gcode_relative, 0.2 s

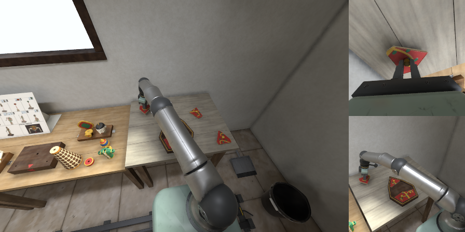R 745 251 49, 6 16 -99, -92 38 0, 16. Camera 10 137 732, 65 -11 -75, -17 -99 0

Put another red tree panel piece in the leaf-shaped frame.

G91 G1 X0.6 Y-0.1 Z21.1 A0.0 B0.0 C0.0 S0.0
